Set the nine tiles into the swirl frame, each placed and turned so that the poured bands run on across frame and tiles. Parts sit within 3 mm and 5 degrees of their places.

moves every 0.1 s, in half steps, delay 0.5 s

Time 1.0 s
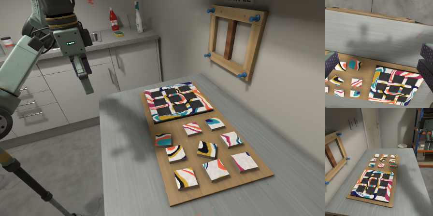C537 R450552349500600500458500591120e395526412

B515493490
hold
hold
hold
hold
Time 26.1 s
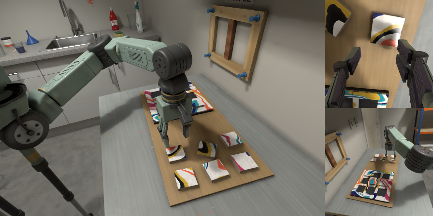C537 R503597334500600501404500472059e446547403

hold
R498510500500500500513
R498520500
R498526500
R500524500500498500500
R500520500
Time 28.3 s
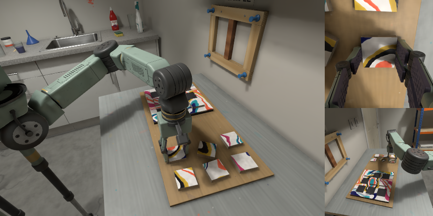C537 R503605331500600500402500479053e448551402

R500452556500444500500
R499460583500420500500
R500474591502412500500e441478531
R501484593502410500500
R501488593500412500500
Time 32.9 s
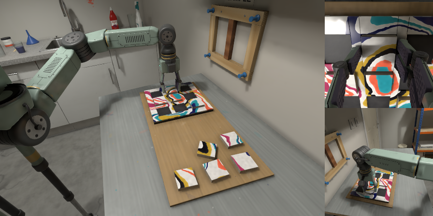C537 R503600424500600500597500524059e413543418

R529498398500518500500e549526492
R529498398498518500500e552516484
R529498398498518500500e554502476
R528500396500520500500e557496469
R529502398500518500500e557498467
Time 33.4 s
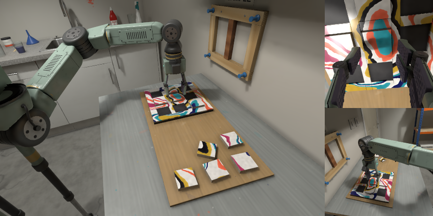C537 R510595401500600501600499509059e422541414

R529504398500518500500
R528504396500520500500
R527504400498518500500
R529504398498518500500
R526508410500516500500
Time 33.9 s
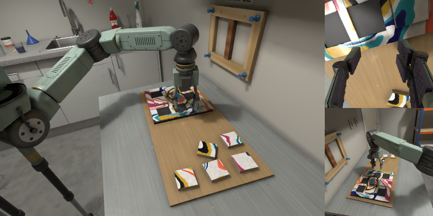C537 R518595372500600501600500491059e437542407

R521510421500514498500
R516510444498510498500
R510508465498508500500
R504506483500504500500
hold
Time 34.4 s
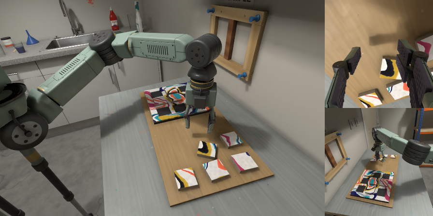C537 R525596344499600500596501474059e453542394

hold
hold
hold
R500512500500500500513
R498522500
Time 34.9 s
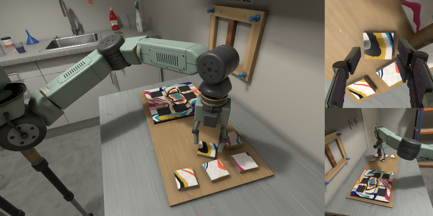C537 R528598333500600500594501467059e458543389

R498526500
R498524502
R500518502
R500512500
R500506500
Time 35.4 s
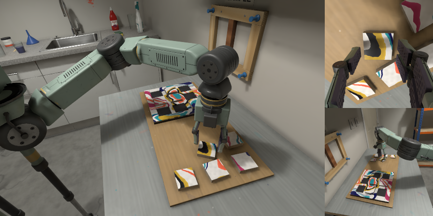C537 R528600333500600500594500467062e458544390

R500502500
hold
hold
R500500500500502500460
R500500500500502500460
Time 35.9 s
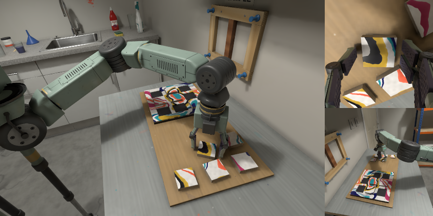C537 R528605333500600500594500467072e458546390

R500500500500500500460
R500500500500500500460
R500500500500500500460
R500500500500500500490
R500500500500500500490
R500500500500500500490
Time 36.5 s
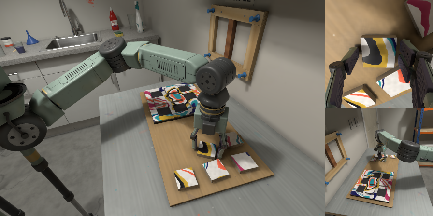C537 R528605333500600500594500466058e458546390

R500488500
R500468500
R494452521500510500500
R484444554500526500500
R475450583500540500500e453496548
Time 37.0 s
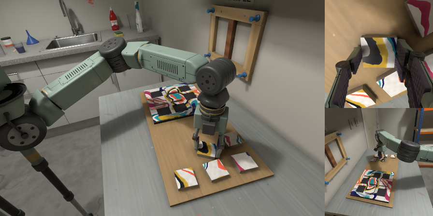C537 R528605333500600500594500466053e458546390

R473466598500548500500
R472482604500552500500
R470488604500552502500
R470494604500552502500
R470500604502554500500
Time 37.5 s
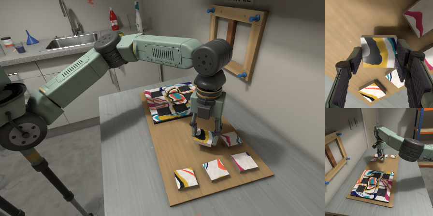C537 R525593344500600500587500450053e452543396

R471504600502550500500
R474506590500546502500
R480510571500538502500
R487512548502524500500
R493510525502512500500
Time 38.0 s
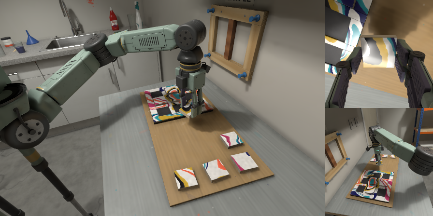C537 R517591373501600500551500414053e436547410

R497504508
R500500502500502500500
hold
hold
R500512498
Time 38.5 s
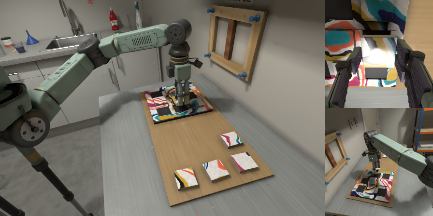C537 R512593390500600500524500403053e427550416

R500524498
R500528500
R500528500
R500526500
R500520502
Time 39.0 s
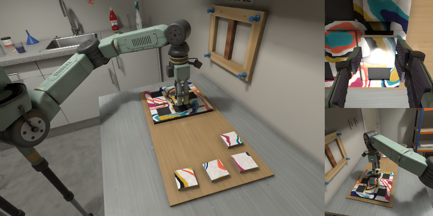C537 R512594390500600500524500403053e427551416

R500514502
R500510500
hold
R500506500
hold
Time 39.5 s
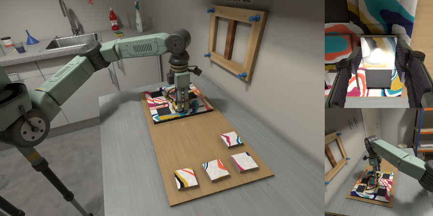C537 R512601390500600500524500403053e427554417

hold
R500502500500500500510
R500502500500500500506
hold
hold
R502490498
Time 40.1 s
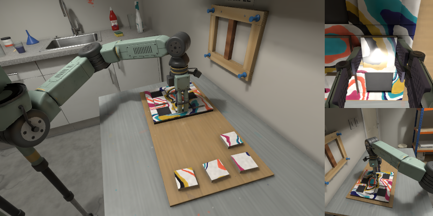C537 R512603390500600500524500403053e427555417

R504470496
R517462476
R544468447
R562482424
R569490416e583498448
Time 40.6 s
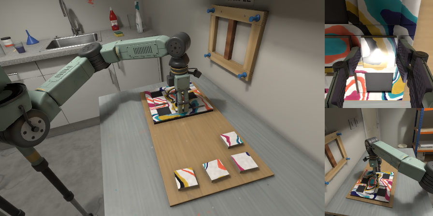C537 R512603390500600500524500403059e427555417

R569494416
R569500414
R567502418
R569504416
R565508420
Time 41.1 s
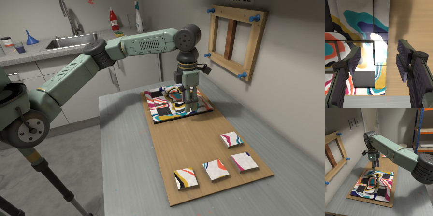C537 R522595377500600500524500403059e442551408

R558510429
R546512444
R532514462
R518510480
hold
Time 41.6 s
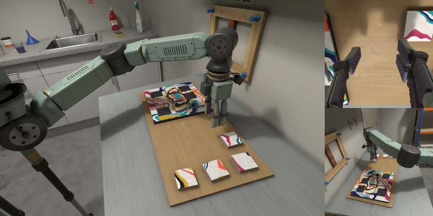C537 R541595354499600500524500403059e462551388

hold
hold
hold
hold
hold
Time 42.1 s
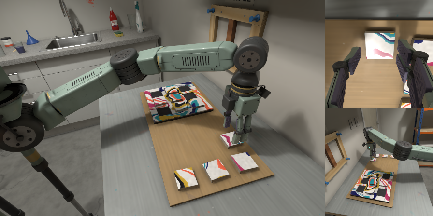C537 R550598342500600500523500403059e469552378

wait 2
R498512500500500500513
R498522500
R498528500
R500526500
R500518500
R500512500
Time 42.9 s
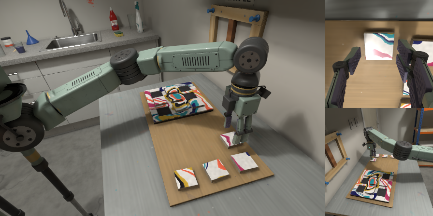C537 R550598342500600500524500403059e469553378

hold
hold
hold
R500500500500500500460
R500500500500500500460
